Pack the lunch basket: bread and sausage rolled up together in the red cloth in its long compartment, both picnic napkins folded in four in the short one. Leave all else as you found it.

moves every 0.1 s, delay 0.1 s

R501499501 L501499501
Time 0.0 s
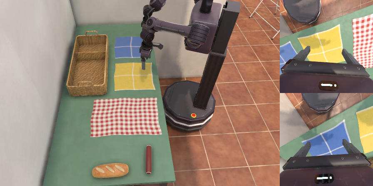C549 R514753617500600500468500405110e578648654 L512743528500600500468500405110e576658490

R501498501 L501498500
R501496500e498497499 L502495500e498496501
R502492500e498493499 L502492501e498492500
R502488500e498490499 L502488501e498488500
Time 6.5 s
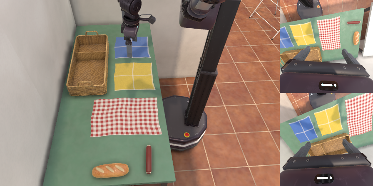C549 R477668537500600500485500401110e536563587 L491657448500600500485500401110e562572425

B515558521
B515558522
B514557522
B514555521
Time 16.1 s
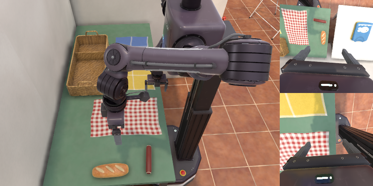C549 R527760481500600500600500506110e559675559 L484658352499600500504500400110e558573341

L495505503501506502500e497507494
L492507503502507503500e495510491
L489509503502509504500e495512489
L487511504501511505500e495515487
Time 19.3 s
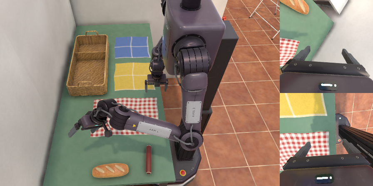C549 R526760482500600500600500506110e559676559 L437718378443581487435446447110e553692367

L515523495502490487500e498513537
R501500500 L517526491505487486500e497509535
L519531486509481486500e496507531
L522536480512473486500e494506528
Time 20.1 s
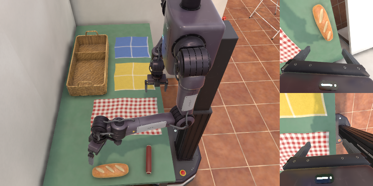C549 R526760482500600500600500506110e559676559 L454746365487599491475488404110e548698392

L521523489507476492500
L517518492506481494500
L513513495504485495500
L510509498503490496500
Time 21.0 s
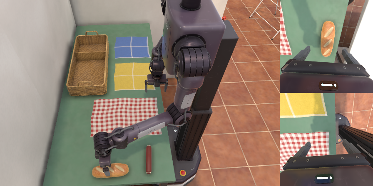C549 R526760482500600500600500506110e559676559 L463756361500600500510500400110e546698396

hold
hold
L502498500
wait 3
L501521500500500500486
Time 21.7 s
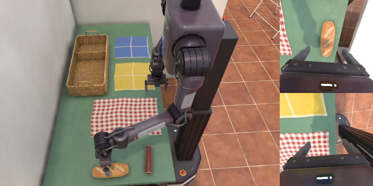C549 R527760482500600500600500506110e559676559 L463755361500600500510500400110e547698396

L501543499500500500472
L501550498
L501546498
L501536499
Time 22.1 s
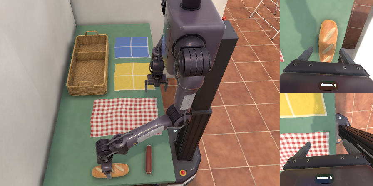C549 R526760482500600500600500506110e559676559 L463775360501600500510500400082e545697392

L501524500
L501511500
hold
L501499500
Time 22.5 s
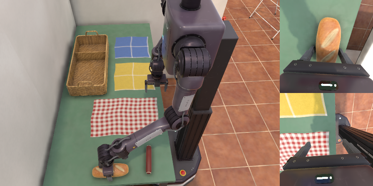C549 R527760482500600500600500506110e559676559 L463782360500600500510500400082e543697390

L501499500500500500475
hold
hold
hold
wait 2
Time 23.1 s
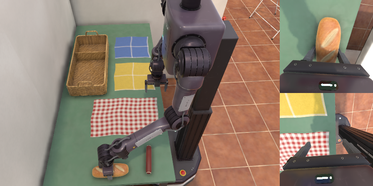C549 R526760482500600500600500506110e559676559 L463782360500600500510500400065e543697390

hold
hold
hold
hold
L501500500
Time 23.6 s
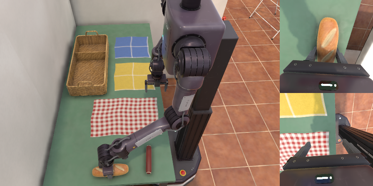C549 R527760482500600500600500506110e559676559 L463782360500600500510500400058e543697390

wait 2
L501488500
L501474501
L501460501
L501452504500501500500
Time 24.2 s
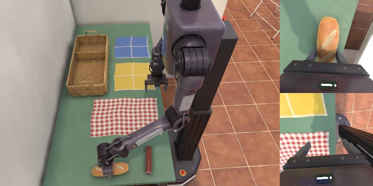C549 R526760482500600500600500506110e559676559 L464775360500600500510500400058e546698392

L503456516500508500500
L506467530500516500500
L508482543500523500500
L509494551500527500500
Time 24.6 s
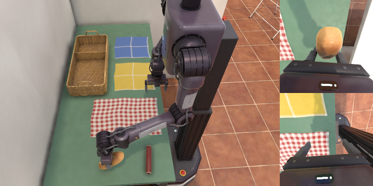C549 R526760482500600500600500506110e559676559 L465758369500600500493500400058e552698397

L510499554501528500500
L510499553501528500500
L510500553500529500500
L510500553500529500500
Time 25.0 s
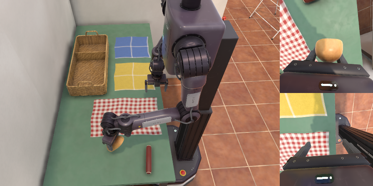C549 R527760482500600500600500506110e559676559 L469757393500600500452500412058e559697397

L509499553501528500500
L510500554501528500500
L510500553500529500500
L510499553500529500500
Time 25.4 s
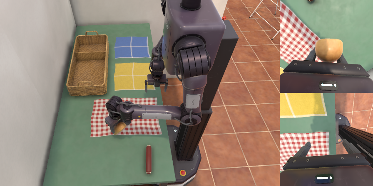C549 R527760482500600500600500506110e559676559 L473757420500600500416500445058e558697394

L509499553501528500500
L509501552501527499500
L509510547501525500500
L507522538501521500500
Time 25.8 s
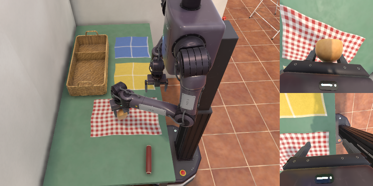C549 R527760482500600500600500506110e559676559 L477759442500600500401500484058e551698394

L505537521500512500500
L503547508
L501542499501500500500
L500530498501500500520
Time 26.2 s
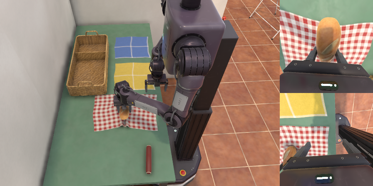C549 R526760482500600500600500506110e559676559 L478777448500600500400500495058e541697391

L501516498
L501506499
hold
hold
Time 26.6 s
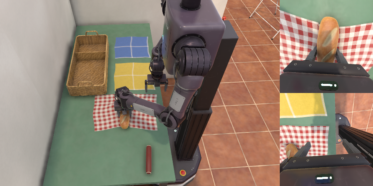C549 R527760482500600500600500506110e559676559 L478781448500600500400500495063e539697391

hold
hold
hold
hold
R480501493494501500495e515509485 L502498492500499500504
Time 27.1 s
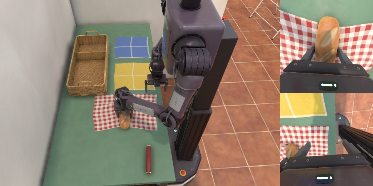C549 R527760482500600500600500506110e559676559 L478781448500600500400500495078e539697391

R459503488488501500489 L502496485500500500509
R454504487486500499500 L501495482
R455504485486500499484 L501496483500500500510
R454504484488500500500 L501497484
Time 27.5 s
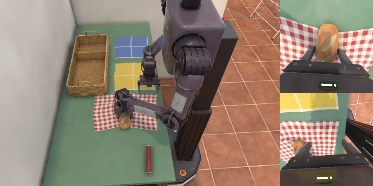C549 R510761477501599483600500505094e565685543 L478780442500600500400500495083e542697388

R454504483490500500495 L501498486
R455504482492500500500 L501499488
R456505480492500500495 L502499489
R458508480493500500500 L502500488
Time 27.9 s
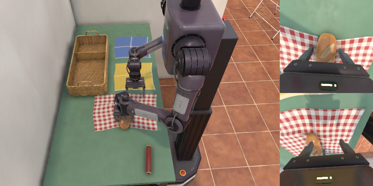C549 R490764469502595468600500505084e551693532 L478779436500600500400500495088e545697385

R463512480494500500500 L502501490
R478524481496500500500 L501501494
R493535484 L501503497
R502531488 L501507499
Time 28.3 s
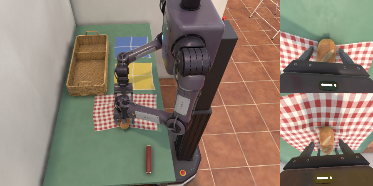C549 R476774460503592461600499506084e540696526 L478780433500600500400500495088e546697384

R503520493500501501497 L501510500
R502510497 L501507500
L502504500500500500500
R500500500500500500497
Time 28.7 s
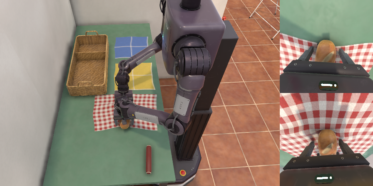C549 R477780458502592461600500505081e539696525 L478782433500600500400500495088e544696383

R500499500500500500476
hold
hold
hold
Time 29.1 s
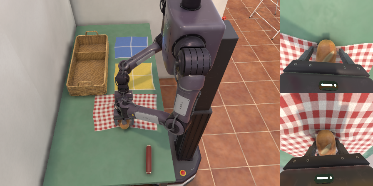C549 R477780458502592461600500505061e539696525 L478782433500600500400500495088e544696383

hold
hold
R501500500500500500497
hold
R501500500500500500496
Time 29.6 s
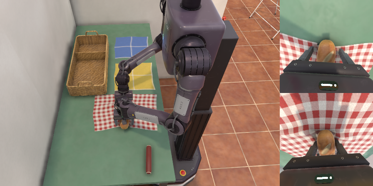C549 R477780458502592461600500505058e539696525 L478782433500600500400500495088e544696383

R501499500500500500509
hold
R500500500
hold
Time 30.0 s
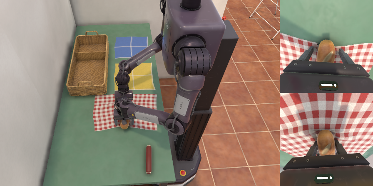C549 R477780458502592461600500505057e539696525 L478782433500600500400500495088e544696383

hold
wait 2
L501500500500500500500
hold
hold
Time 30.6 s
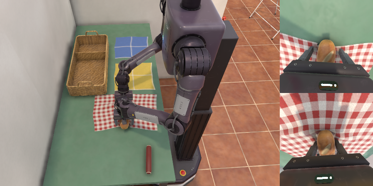C549 R477780458502592461600500505057e539696525 L478782433500600500400500495088e544697383

L501500500
hold
R501499500
R501498500 L501502500
R501497500 L501503497
L502503492
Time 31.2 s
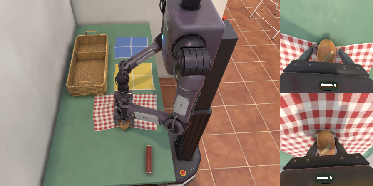C549 R477780458502592461600500505057e539696525 L478782433500600500400500495088e544696383

L502503486
L502503483
L503503483
L503503483
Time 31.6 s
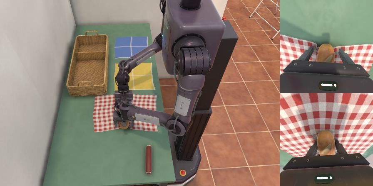C549 R477780458502592461600500505057e539696525 L478782428500600500400500495088e546696381

L502503483
L502503483
L503503483
L503503483
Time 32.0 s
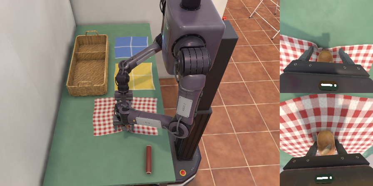C549 R477780458502592461600500505057e539696525 L478782421500600500400500495088e548696378

L503503486
L502503491
hold
hold
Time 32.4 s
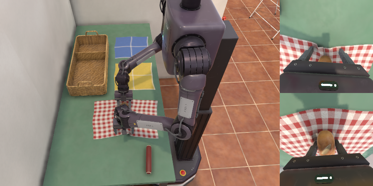C549 R477780458502592461600500505057e539696525 L479782418500600500400500495088e549695377

hold
hold
hold
R500499499
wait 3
R501501499 L502503499500500500522
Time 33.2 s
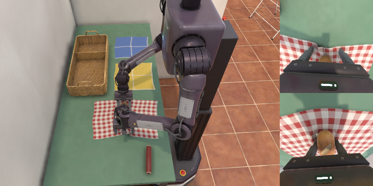C549 R477779458502592461600500505057e539696525 L479782418500600500400500495088e549695377

R501502499500500500523
hold
hold
hold
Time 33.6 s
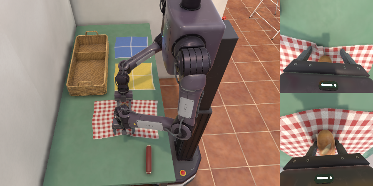C549 R477780457502592461600500505073e539696525 L479782418500600500400500495109e549695377

hold
hold
hold
hold
R501497501 L502501499
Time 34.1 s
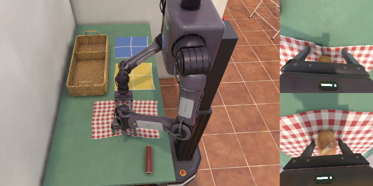C549 R477780457502592461600500505080e539696525 L479782418500600500400500495110e549695377

R501484506 L503488498
R502470510502499500497 L504472495500500500490
R506467512505499501500 L507465485500500500489
R512472513508500501500 L513469473500500500478
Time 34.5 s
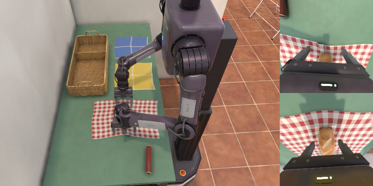C549 R478770461502593464600500505080e542695527 L480772414500600500400500495110e556695379

R522481512509500500500 L520478465
R532491510509500500500 L525487464500501500472
R541499509509500500488 L528495466500502500500
R545504508509500500481 L529500469500502500489
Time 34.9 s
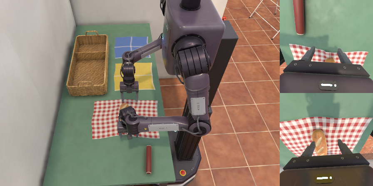C549 R493765466501598479600500505059e550693532 L492766398500600500400500497070e569693379

R546507508508501500500 L529502470500502500500
R547508508508501500493 L530502470500503500490e525484481
R546507508508500500500 L530502469
R546507508508500501493 L530503470499502500489
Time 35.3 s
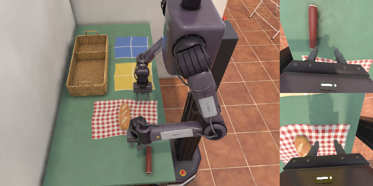C549 R511768469501599490600500504051e556687544 L503767386500600501400500500056e581686370

R546507508508501501500 L530503470499503500500
R543506509508501500500 L528502472
R527503505 L517500483500501500500
R510501502501500500500 L506500495
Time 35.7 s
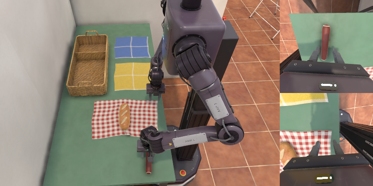C549 R527770472500600500600500503044e549683553 L514768375499600500400499503045e588676362

hold
hold
hold
hold
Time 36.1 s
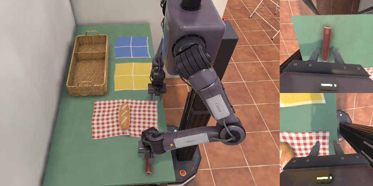C549 R527770473500600500600500503044e549683553 L514768375500600500400500503045e588676362

hold
L501501501
hold
hold
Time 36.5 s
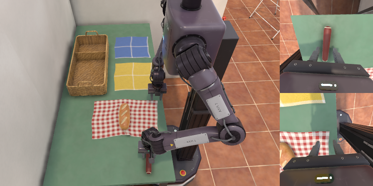C549 R527770472500600500600500503044e549683553 L514768375500600500400500503045e588676362

hold
L501514502500500500497
L501529503
L501530502e492505499
L500523500e494504501
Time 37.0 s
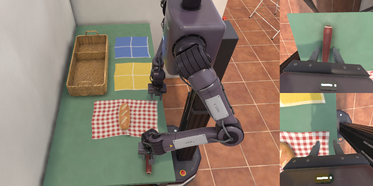C549 R527770472500600500600500503044e549683553 L514776376500600500400500503045e586678361

L501513501
hold
hold
L501499500500500500484
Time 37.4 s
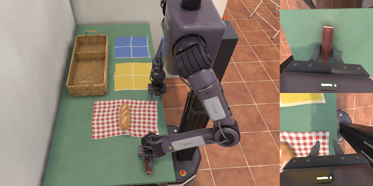C549 R527770472500600500600500503044e549683553 L514781376500600500400500503042e585678361

hold
hold
hold
L500500501500500500496
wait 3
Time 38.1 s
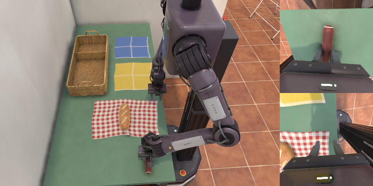C549 R527770472500600500600500503044e549683553 L514781376500600500400500503029e585678361

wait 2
L501488500
L501475502
L498464508
L496461517
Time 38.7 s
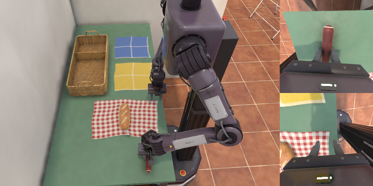C549 R527770472500600500600500503044e549683553 L513772377500600500400500503029e588677362

L492473530500499500500
L488488543500498500500
L486497549500498500500
L485499550500498500500
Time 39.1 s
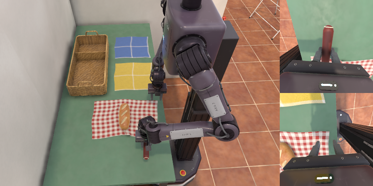C549 R527770472500600500600500503044e549683553 L509765394500600500400500501029e585683370

L486500550
L486499549500499500500
L487499549500498500500
L487499550
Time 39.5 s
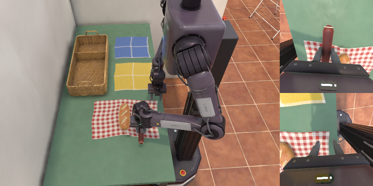C549 R527770472500600500600500503044e549683553 L501765418500600500400500498029e575690375

L487499549501498501500
L486500548
L487501549500499500500
L488504547500498500500
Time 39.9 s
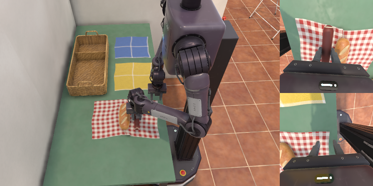C549 R527770473500600500600500503044e549683553 L495765440500600499400500496029e561695381

L491519535
L495534521
L498535508
L500527501501500500510
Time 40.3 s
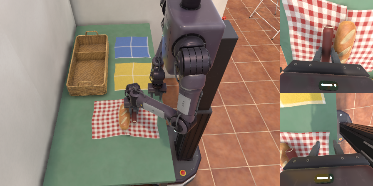C549 R527770473500600500600500503044e549683553 L492777448500600499400500495029e548697384

L501515498501500500509
L502505499
hold
hold
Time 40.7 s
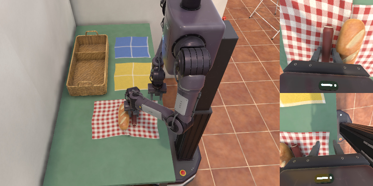C549 R527770473500600500600500503044e549683553 L492781448500600500400500495038e547697384

hold
hold
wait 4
L500499499
L500499498
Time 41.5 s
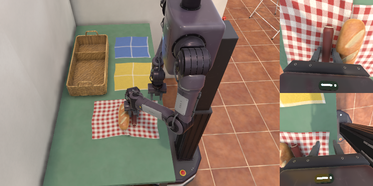C549 R527770473500600500600500503044e549683553 L492781448500600500400500495038e547697384

hold
hold
L501500500
L501496500
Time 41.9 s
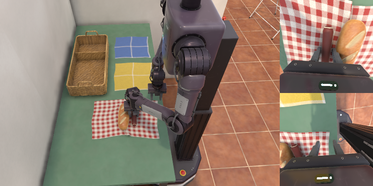C549 R527770473500600500600500503044e549683553 L492781448500600500400500495038e547697384

L502477499
L506461496
L519469483
R502500500 L532486470500501500503
